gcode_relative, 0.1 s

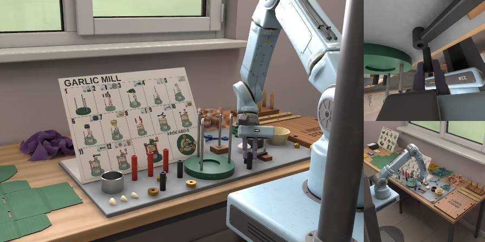R 433 -60 815, -41 29 -87, -58 -81 0, 15. Base. Camera -412 693 1252, 81 -50 -29, -52 -85 1

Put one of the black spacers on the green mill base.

G91 G1 X0.0 Y0.0 Z0.0 A0.0 B0.0 C0.0 S11.5
